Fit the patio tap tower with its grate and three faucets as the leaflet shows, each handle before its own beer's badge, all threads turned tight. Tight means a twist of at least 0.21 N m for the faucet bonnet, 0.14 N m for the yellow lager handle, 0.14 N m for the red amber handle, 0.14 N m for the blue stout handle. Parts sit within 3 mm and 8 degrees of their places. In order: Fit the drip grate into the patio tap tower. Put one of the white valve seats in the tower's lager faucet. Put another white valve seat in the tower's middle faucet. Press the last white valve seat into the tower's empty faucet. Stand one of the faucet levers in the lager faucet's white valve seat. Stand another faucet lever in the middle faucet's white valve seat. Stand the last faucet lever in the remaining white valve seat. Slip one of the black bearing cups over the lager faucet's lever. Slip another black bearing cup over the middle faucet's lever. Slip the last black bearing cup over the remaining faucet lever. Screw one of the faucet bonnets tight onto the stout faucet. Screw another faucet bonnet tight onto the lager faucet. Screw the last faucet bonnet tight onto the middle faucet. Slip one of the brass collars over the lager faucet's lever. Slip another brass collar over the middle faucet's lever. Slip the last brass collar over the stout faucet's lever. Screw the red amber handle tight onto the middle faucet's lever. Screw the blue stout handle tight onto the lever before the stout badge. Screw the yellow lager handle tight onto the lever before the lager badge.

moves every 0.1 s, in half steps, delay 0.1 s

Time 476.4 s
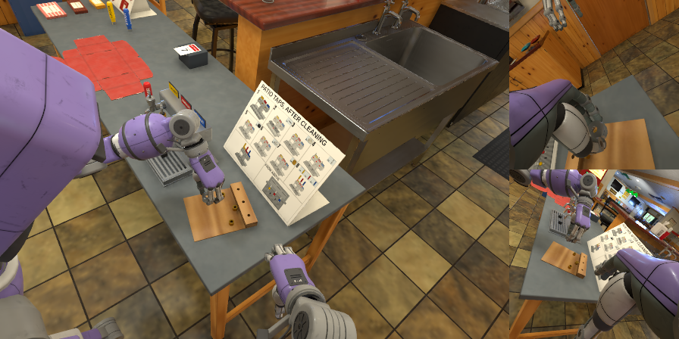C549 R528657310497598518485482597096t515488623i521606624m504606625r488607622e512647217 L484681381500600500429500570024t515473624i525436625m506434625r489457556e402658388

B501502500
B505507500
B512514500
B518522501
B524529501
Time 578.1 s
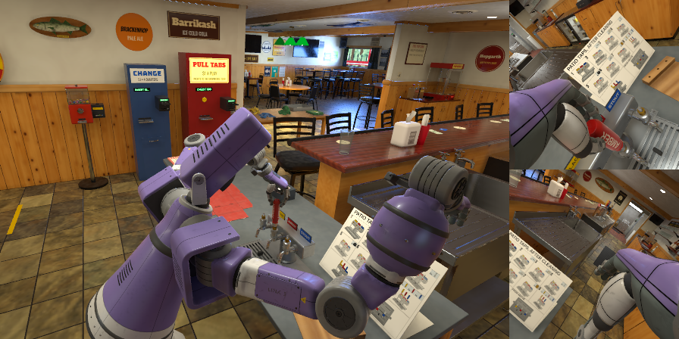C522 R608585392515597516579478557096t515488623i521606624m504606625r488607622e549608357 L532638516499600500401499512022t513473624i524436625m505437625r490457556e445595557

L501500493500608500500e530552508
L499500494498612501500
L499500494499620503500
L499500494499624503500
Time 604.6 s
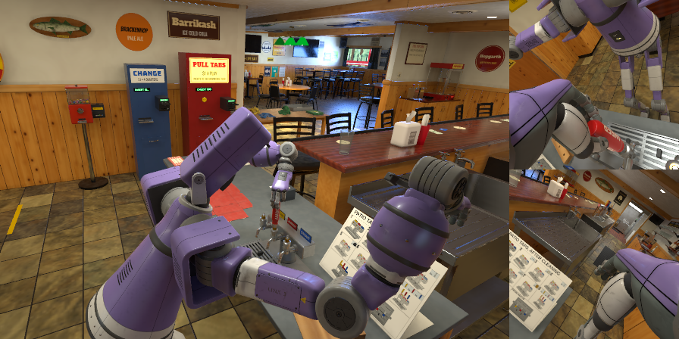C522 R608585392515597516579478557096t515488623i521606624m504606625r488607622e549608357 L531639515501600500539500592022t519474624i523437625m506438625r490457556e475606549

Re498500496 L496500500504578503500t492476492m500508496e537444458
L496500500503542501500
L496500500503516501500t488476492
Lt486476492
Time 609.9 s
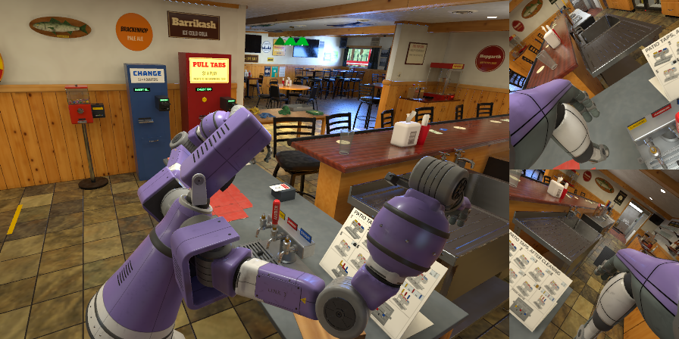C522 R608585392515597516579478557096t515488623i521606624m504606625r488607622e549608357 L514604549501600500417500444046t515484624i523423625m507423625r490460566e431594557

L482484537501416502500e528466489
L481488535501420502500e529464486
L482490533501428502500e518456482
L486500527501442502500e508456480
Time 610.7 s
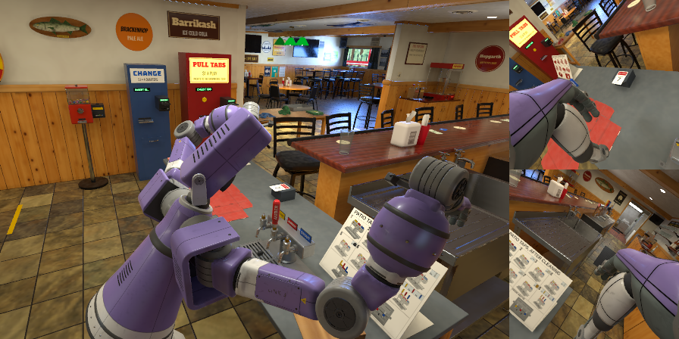C522 R608585392515597516579478557096t515488623i521606624m504606625r488607622e549608357 L508600560500600500490500400046t515484624i523423625m507423625r490460566e437581552

hold
B500501500
B500502500
B500504501
B500506501
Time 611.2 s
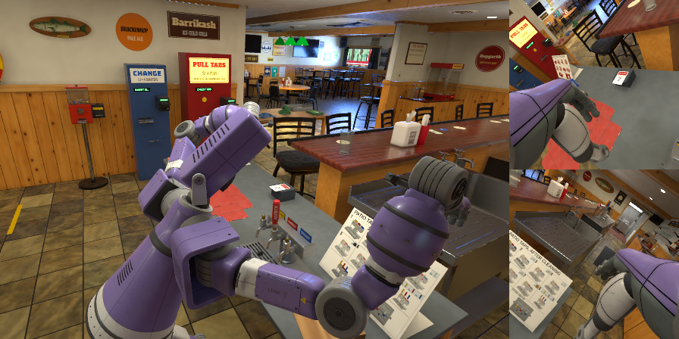C522 R608585392515597516579478557096t515488623i521606624m504606625r488607622e549608358 L508600561500600500490500401046t515484624i523423625m507423625r490460566e437581552

B500508501
B500509501
B500510502
B500512502
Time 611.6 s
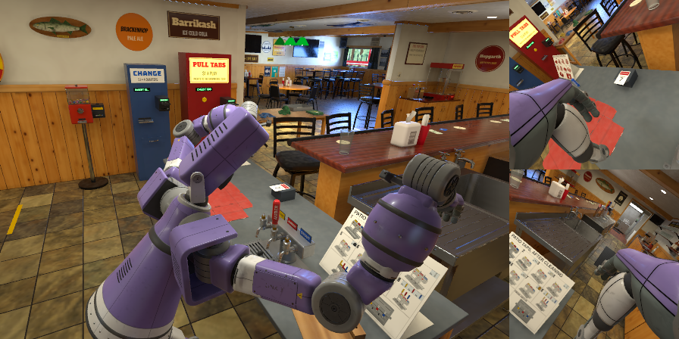C522 R606585396515597516579478557096t515488623i521606624m504606625r488607622e548608361 L506601564500600500490500400046t515484624i523423625m507423625r490460566e436581555

B500514502
B500516502
B499516503
B499518503
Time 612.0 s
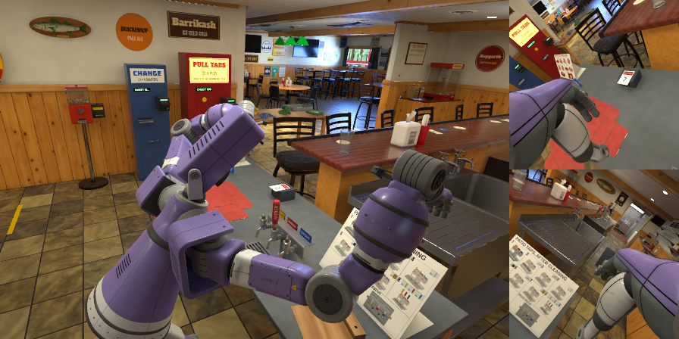C522 R604585402515597517579478558096t515488623i521606624m504606625r488607622e546608366 L502601569500600500491500400046t515484624i523423625m507423625r490460566e432581560

B500519503
B500521503
B500522504
B500524504
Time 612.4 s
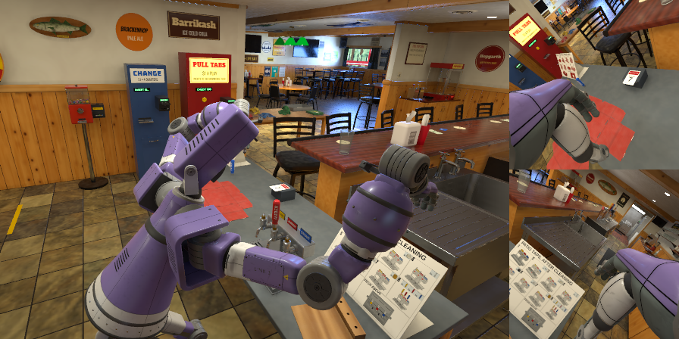C522 R600585410515597517578478558096t515488623i521606624m504606625r488607622e542608373 L497601576500600500492500400046t515484624i523423625m507423625r490460566e427581566

B500525504
B499527504
B499528504
B500529504
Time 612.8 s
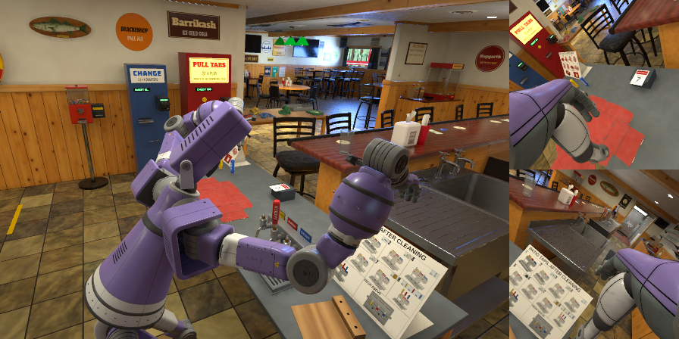C522 R595585421515597517578478559096t515488623i521606624m504606625r488607622e538608384 L490601586500600500493500400046t515484624i523423625m507423625r490460566e421581575

B500530505
B500531505
B499532505
B499533505
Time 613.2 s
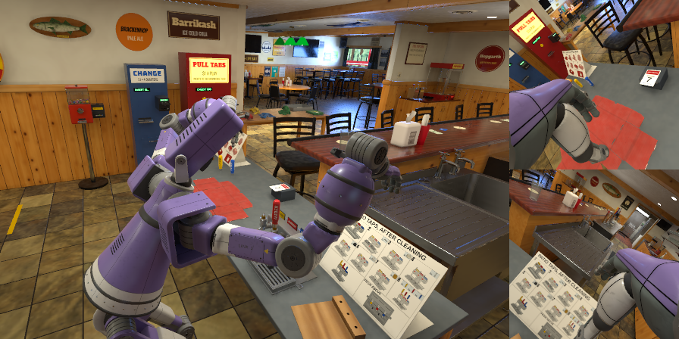C522 R589585434515597517577478560096t515488623i521606624m504606625r488607622e533608395 L482601598500600500494500400046t515484624i523423625m507423625r490460566e413581585

B499534506
B500535506
B500537506
B500538506
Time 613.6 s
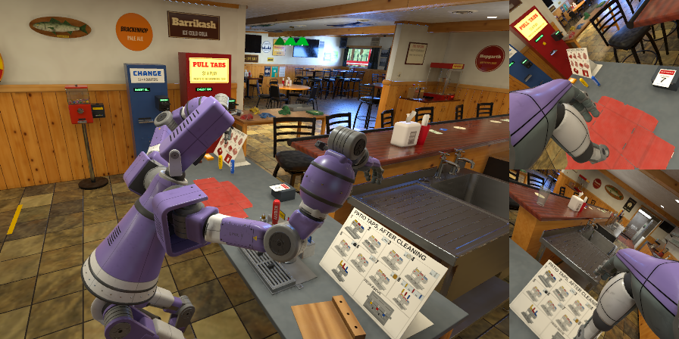C522 R582585448514597517576478561096t515488623i521606624m504606625r488607622e526608409 L472600610500600500496500400046t515484624i523423625m507423625r490460566e404581596

B499538506
B499538506
B499540506
B499541506
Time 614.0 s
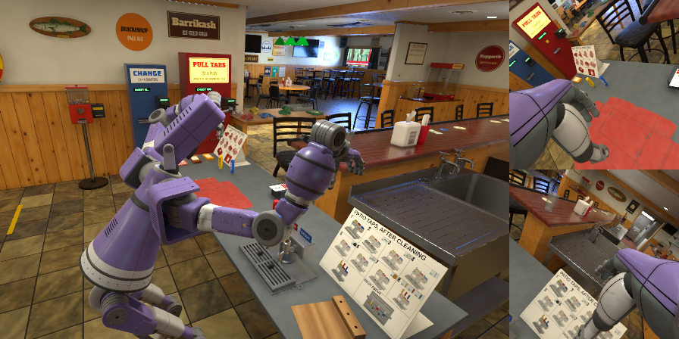C522 R574585464514597518575478563096t515488623i521606624m504606625r488607622e519608424 L461600624500600500498500400046t515484624i523423625m507423625r490460566e393581609

B499541506
B500541507
B500542507
B500542507
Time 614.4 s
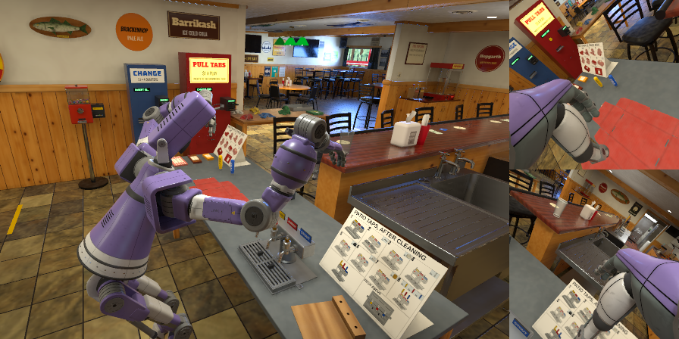C522 R565585481514597518573478564096t515488623i521606624m504606625r488607622e511608439 L449600639500600500499500400046t515484624i523423625m507423625r490460566e382581623

B499543506
B499543507
B499544507
B499543507
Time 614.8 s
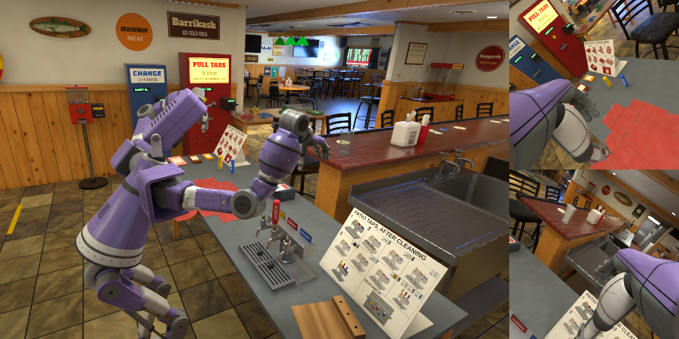C522 R555585499513597518572478566096t515488623i521606624m504606625r488607622e502608456 L436601655500600500501500400046t515484624i523423625m507423625r490460566e369581637

B499544507
B499545507
B500545507
B500544507
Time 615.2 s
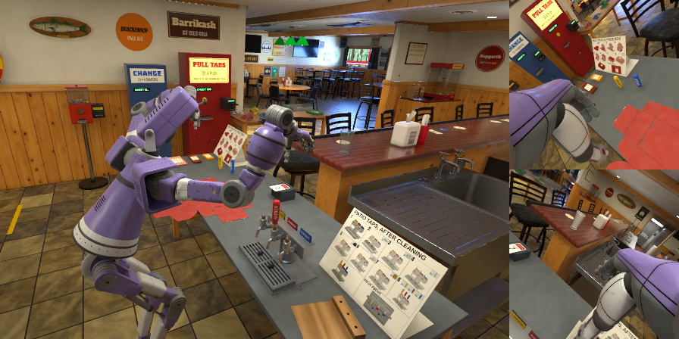C522 R545585517513597518571478567096t515488623i521606624m504606625r488607622e493608473 L423600670500600500503500400046t515484624i523423625m507423625r490460566e356581651

B499543507
B499543507
B499544506
B500544506
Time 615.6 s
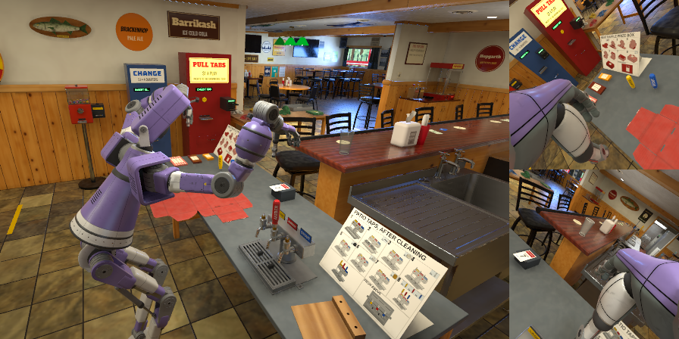C522 R535585534513597519570478568096t515488623i521606624m504606625r488607622e483608489 L410600685500600500505500400046t515484624i523423625m507423625r490460566e343581665

B499543507
B499543507
B499543507
B500542506
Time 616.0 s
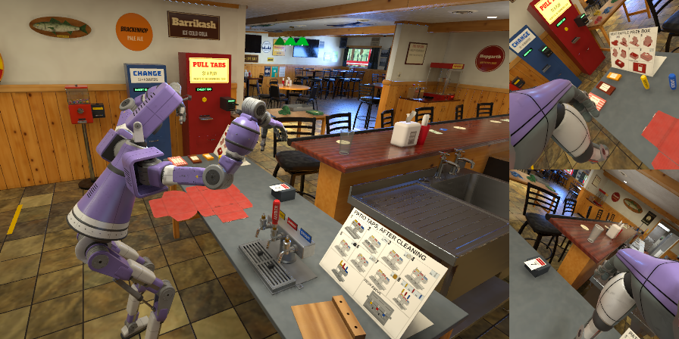C522 R524585551512597519568478570096t515488623i521606624m504606625r488607622e473608505 L396601700500600500507500400046t515484624i523423625m507423625r490460566e330581678

B500542507
B499541507
B499541507
B499540506
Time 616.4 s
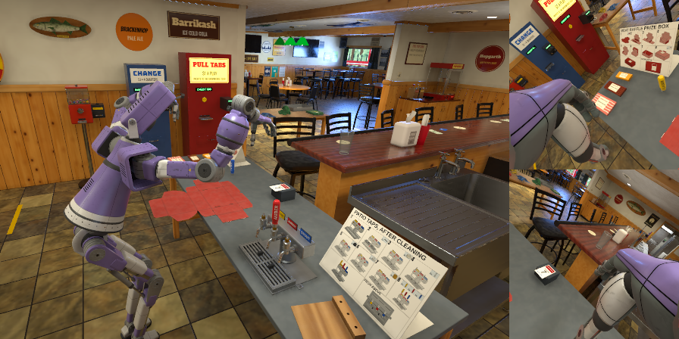C522 R513585568512597519567478571096t515488623i521606624m504606625r488607622e463608521 L383601714500600500509500400046t515484624i523423625m507423625r490460566e317581691

B500539506
B500538506
B500537506
B499536505
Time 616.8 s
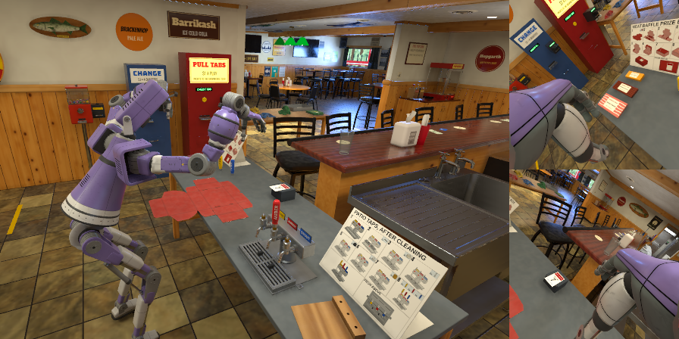C522 R503585583512597519566478572096t515488623i521606624m504606625r488607622e454608535 L370601727500600500511500401046t515484624i523423625m507423625r490460566e304581702

B499536505
B499535505
B500534506
B500532506
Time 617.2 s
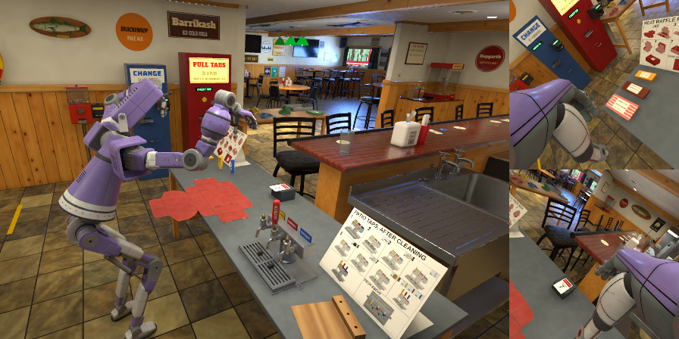C522 R493585596511597519565478573096t515488623i521606624m504606625r488607622e445608548 L358600738500600500512500401046t515484624i523423625m507423625r490460566e293581713

B500531505
B499531504
B499530504
B499528505
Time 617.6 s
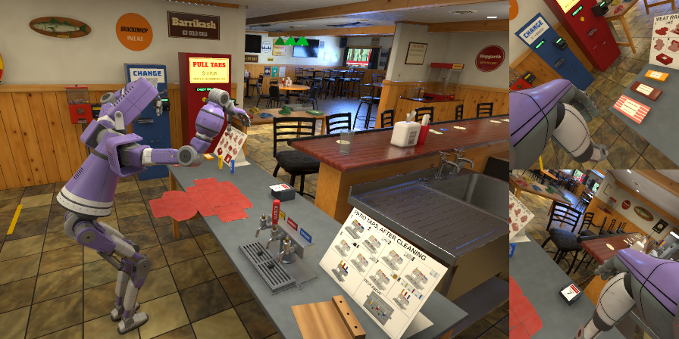C522 R485585608511597520564478574096t515488623i521606624m504606625r488607622e437608559 L348600748500600500514500401046t515484624i523423625m507423625r490460566e282581722

B500526505
B500525504
B500524503
B500523503
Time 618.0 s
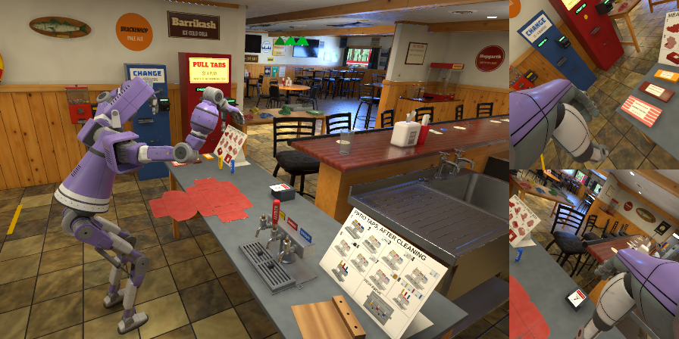C522 R478585617511597520563478575096t515488623i521606624m504606625r488607622e430608569 L339600755500600500515500401046t515484624i523423625m507423625r490460566e273581730

B500522504
B499520504
B499518503
B500517502
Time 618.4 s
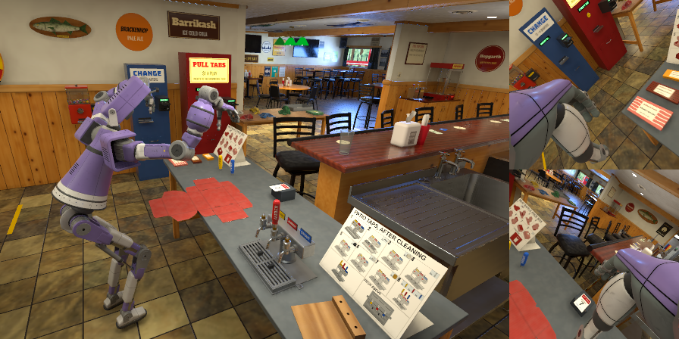C522 R471585626511597520562478575096t515488623i521606624m504606625r488607622e424608577 L331601763500600500516500401046t515484624i523423625m507423625r490460566e266581736

B500516502
B500514502
B500512502
B500511502
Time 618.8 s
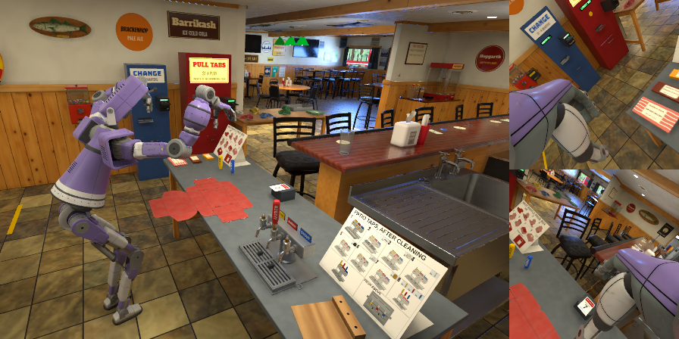C522 R466585632511597520561478576096t515488623i521606624m504606625r488607622e419608582 L325601767500600500516500401046t515484624i523423625m507423625r490460566e260581740

B500509502
B500508501
B500506501
B500505501
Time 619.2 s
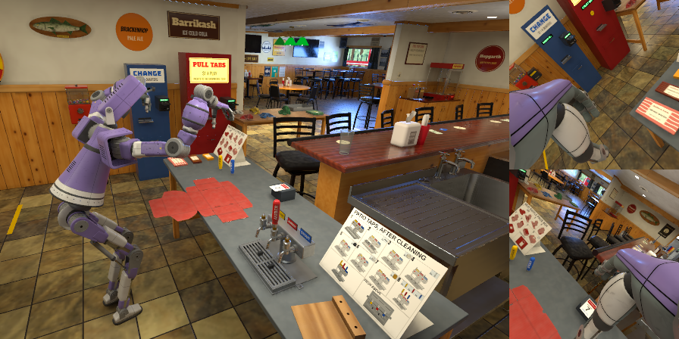C522 R464585635510597520561478576096t515488623i521606624m504606625r488607622e417608585 L322601770500600500517500401046t515484624i523423625m507423625r490460566e257581743

hold
B500502500
B503503503
B510507512
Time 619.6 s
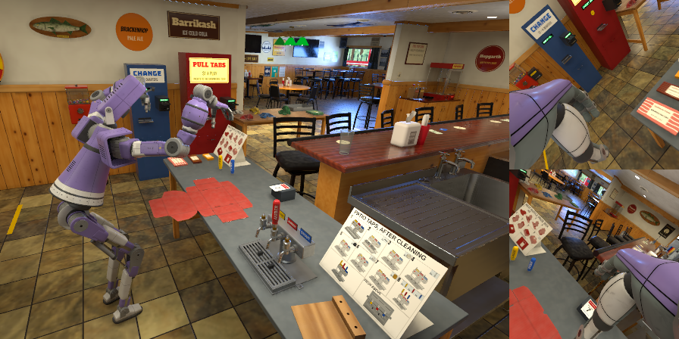C522 R463585636510597520561478576096t515488623i521606624m504606625r488607622e416608587 L321600771500600500517500401046t515484624i523423625m507423625r490460566e256581744

B520513523
B530520535
B539527545
B546532553
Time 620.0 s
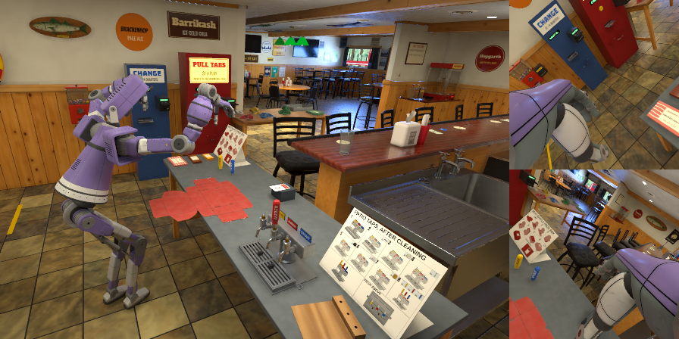C522 R465585658509597521555478580096t515488623i521606624m504606625r488607622e420608602 L313600782500600501524501403046t515484624i523423625m507423625r490460566e251581750

B551535559
B554539565
B556541568
B558542569
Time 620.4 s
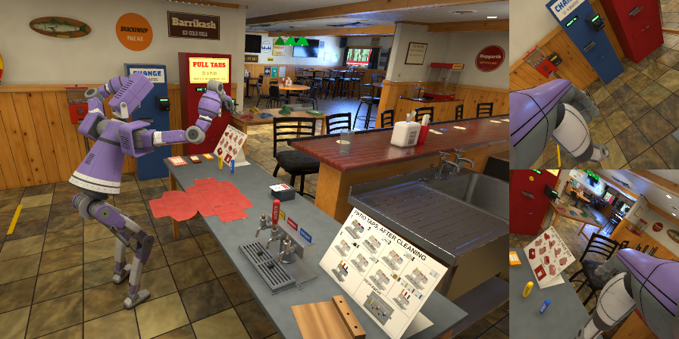C522 R461585712505597522541478589096t515488623i521606624m504606625r488607622e427608647 L291600809500600501541501409046t515484624i523423625m507423625r490460566e236581765

B556540566
B553538564
B548535558
B544531552
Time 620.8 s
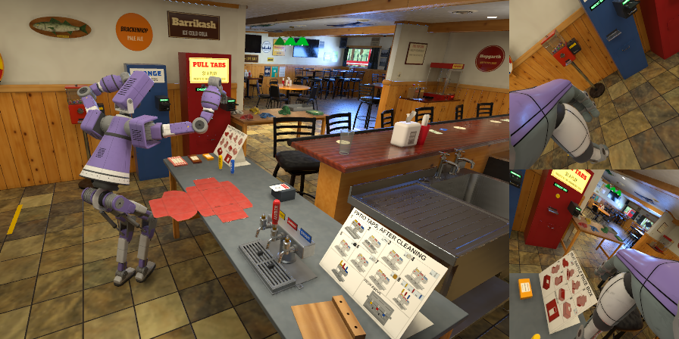C522 R447585770501598522523478595096t515488623i521606624m504606625r488607622e425608700 L261601833500600500557500418046t515484624i523423625m507423625r490460566e215581779

B536524542
B528518533
B518512521
B508506510
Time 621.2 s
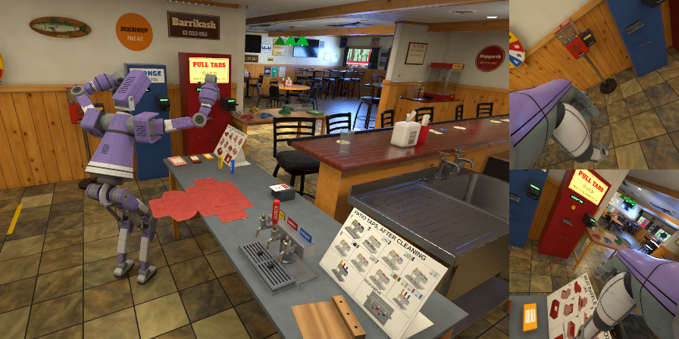C522 R432585804499598522512478597096t515488623i521606624m504606625r488607622e418608734 L241601845500600500566500425046t515484624i523423625m507423625r490460566e200581786

hold
hold
hold
hold
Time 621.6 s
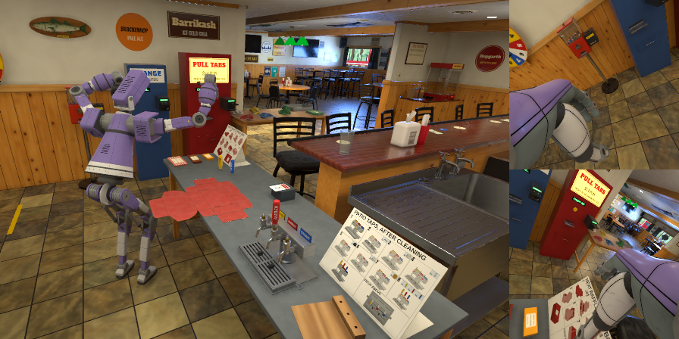C522 R431585805498597522512478597096t515488623i521606624m504606625r488607622e417608739 L239600844500600500567500425046t515484624i523423625m507423625r490460566e198581787

hold
hold
hold
hold
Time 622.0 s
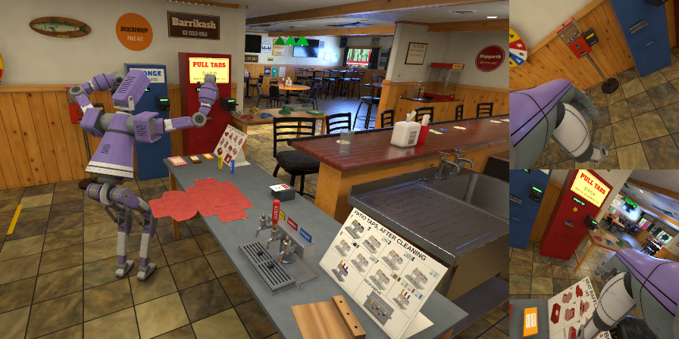C522 R431585805498597522511478597096t515488623i521606624m504606625r488607622e417608739 L239601845500600500567500425046t515484624i523423625m507423625r490460566e198581787

hold
hold
Rr500499500
Ri501500500m501500500r500482501
Ri502500500r501452490
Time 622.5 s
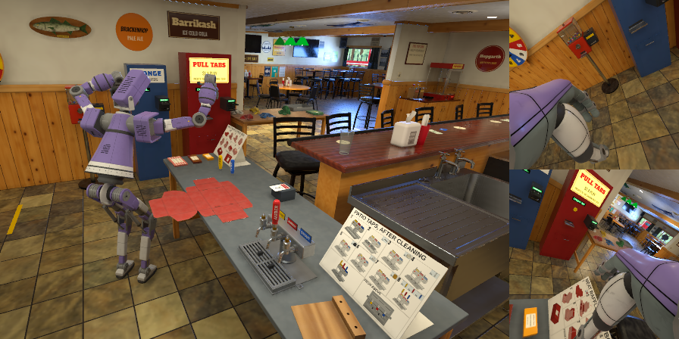C522 R431585805498597522511478597096t515488623i521606624m504606625r488606622e417608739 L239601845500600500567500425046t515484624i523423625m507423625r490460566e198581787

Ri502500500m502500500r502438461
Rr502457450
Rr502484462
Rr501498481
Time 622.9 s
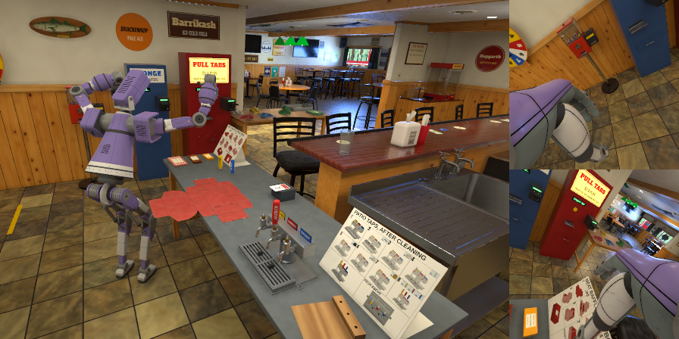C522 R431585805498597522511478597096t515488623i523606624m506606625r489542586e417608739 L239601845500600500567500425046t515484624i523423625m507423625r490460566e198581787

Rr500500492
R500500500500502500500t500502501i501495501m500498500
R503502496498514501500t500507501i501489501m500492500r500500498
R507508492496532500500t500511501i500486501m500488500
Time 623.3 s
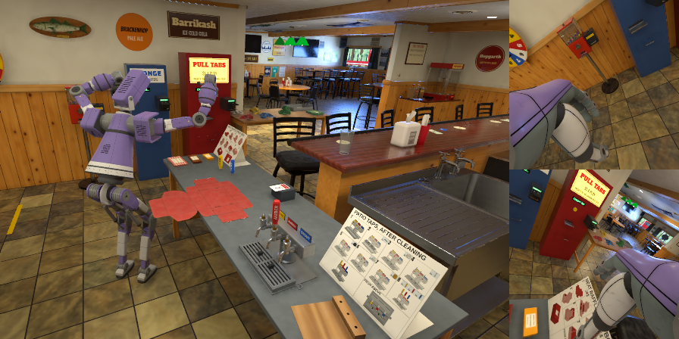C522 R431585805498597522512478597096t515488623i523604625m506606625r490540567e417608739 L239601845500600500567500425046t515484624i523423625m507423625r490460566e198581787

R513520485491552500500t500513501i500488500m500488500
R517532481489568501500t500512500i500489500m500488500e511504468
R523544478488576503500t500512500i500489500m500488500e510504469
R527552474489580505500t500512500i500495500m500488500e507506477
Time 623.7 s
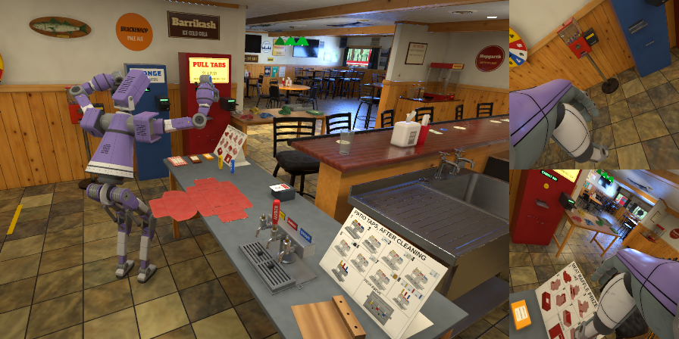C522 R434589803504598517543483589072t515503625i524587626m506591625r490540566e418609735 L239600845500600500567500425046t515484624i523423625m507423625r490460566e198581787

R531566472488580508500t500505500i500495500m500495500e506510480
R535576466491580509500t500504500m500495500e507508472
R541588461493572508500t500498500i500500499m500499500e509510458
R547600453494568510500t500507499i500497499m500495499r500500499e508514447
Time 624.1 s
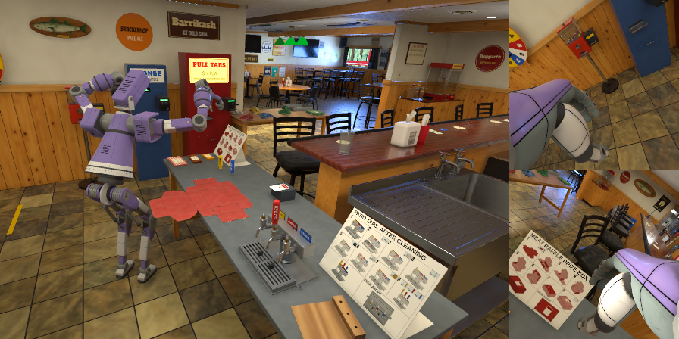C522 R440602796506600506585492553053t515512625i524580626m506581625r490540566e419611729 L239600845500600500567500425046t515484624i523423625m507423625r490460566e198581787

R549606450495556509500t500501500i500499500m500499500r499500500e507516439
R549608450496542506500t500505500i500497501m500497500r500500499
R547608451497530504500t500499500i500500501m500501500r500500501
R547610451499522503500
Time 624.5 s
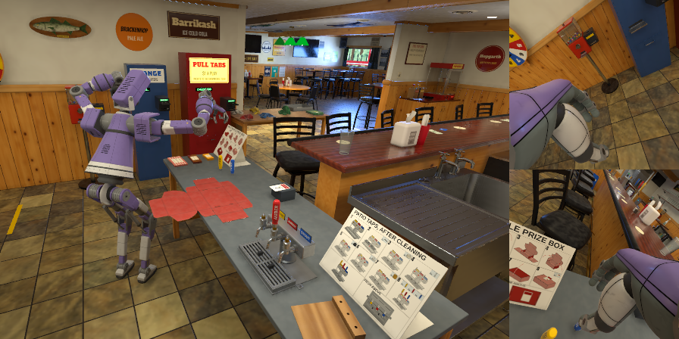C522 R449623786502600501599498515047t515515624i524578625m506578625r490540566e421614717 L239601845500600500567500425046t515484624i523423625m507423625r490460566e198581787

R547610451499514503500m500501500
R546608452501508502500
R546610452501504502500
R544608453
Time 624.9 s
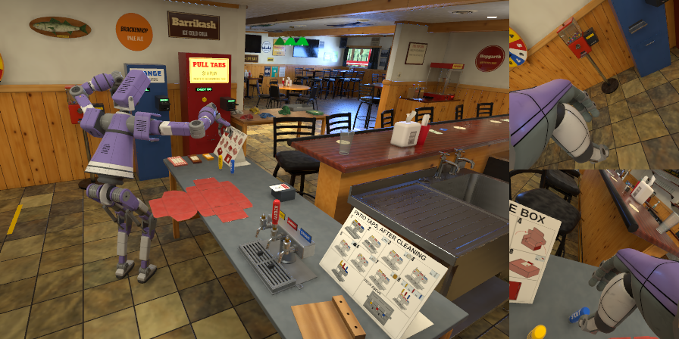C522 R459646776500600500600500503048t515515624i524578626m506578625r490540566e419614703 L239600845500600500567500425046t515484624i523423625m507423625r490460566e198581787

R542610453
R540604459
R531586467
R521564479
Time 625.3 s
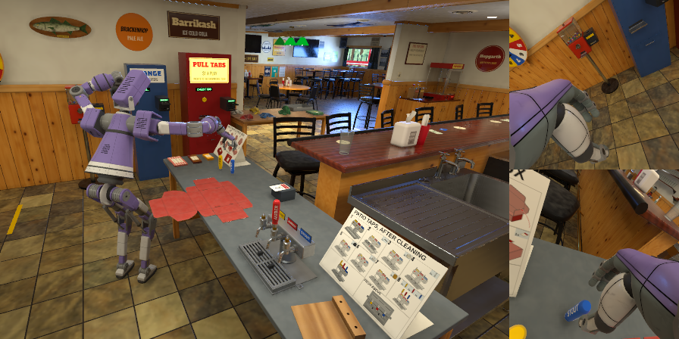C522 R467668767499600500600501503048t515515624i524578626m506578625r490540566e417612695 L239600845500600500567500425046t515484624i523423625m507423625r490460566e198581787

R509534491
R503512496
hold
hold
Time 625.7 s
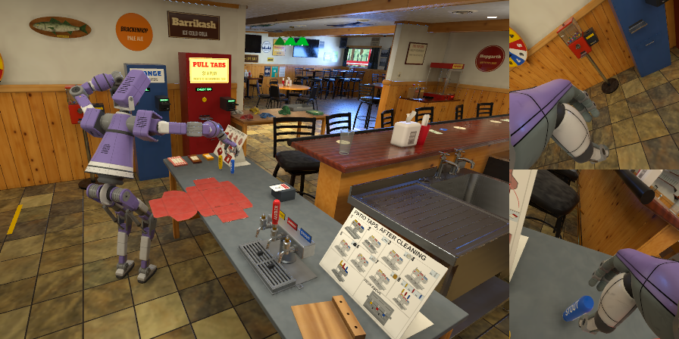C522 R470676764500600500600500503048t515515624i524578626m506578625r490540566e417612694 L239601845500600500567500425046t515484624i523423625m507423625r490460566e198581787

R509516496500494500500
R515530490500490500500
R515542490500490500500
R510542493500492500500
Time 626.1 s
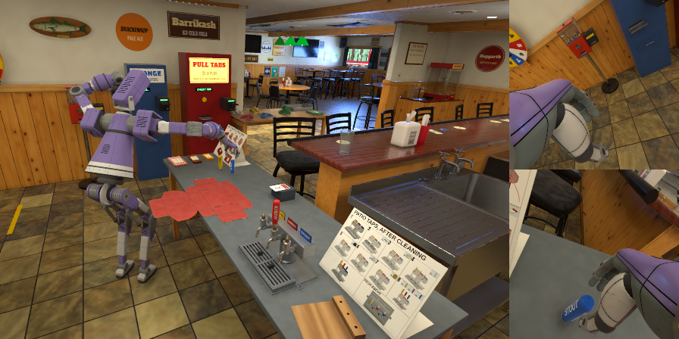C522 R472679763500600500600500506048t515515624i524578626m506578625r490540566e417612694 L239601845500600500567500425046t515484624i523423625m507423625r490460566e198581787

R504540498
R502528499
R500516500
hold
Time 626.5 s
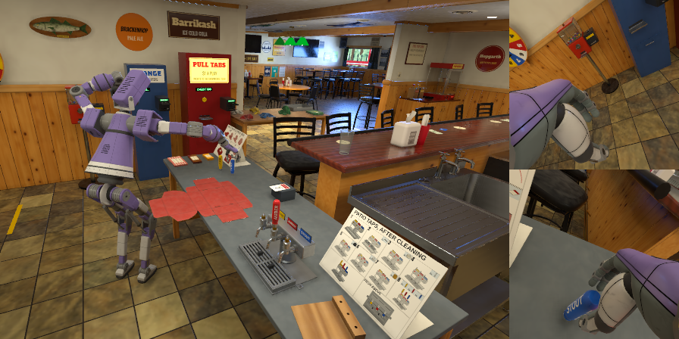C522 R473686762499600500599501510048t515515624i524578626m506578625r490540566e418613695 L239601845500600500567500425046t515484624i523423625m507423625r490460566e198581787

hold
hold
Rt500505500i500494499m500495500
hold
Ri500494500m500495500
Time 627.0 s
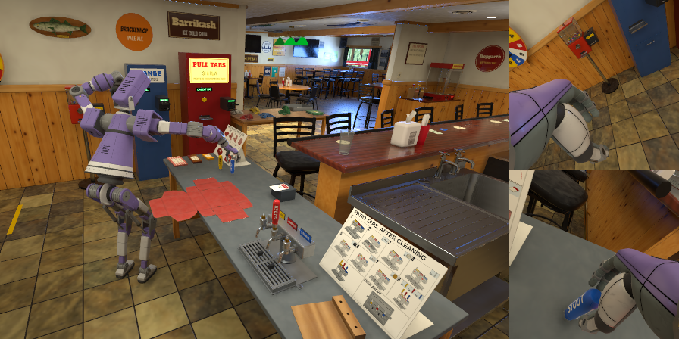C522 R473688762500600500600500510046t515516624i524577626m506577625r490540566e418613695 L239601845500600500567500425046t515484624i523423625m507423625r490460566e198581787

Rt500504500i500496500m500495500
Ri500496500m500495500
Rt500504500i500495500m500495500
Rt500504500i500496500m500495500
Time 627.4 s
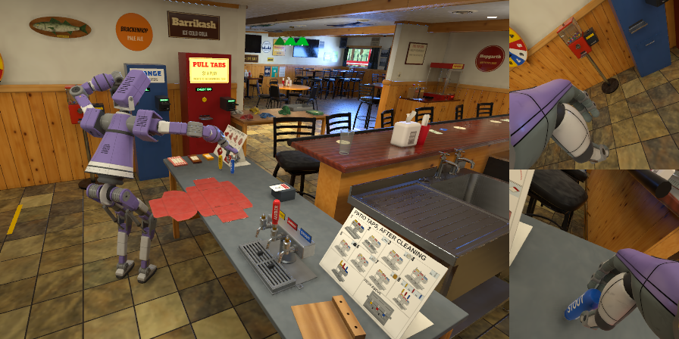C522 R473688762500600500600500510034t515521624i524570625m506570625r490540566e418613695 L239601845500600500567500425046t515484624i523423625m507423625r490460566e198581787

Rt500504500i500496500m500495500
Rt499504500i500495500m500495500
Rt499499500i500495500m500495500
Rt500505499i499498499m500498499r500500499
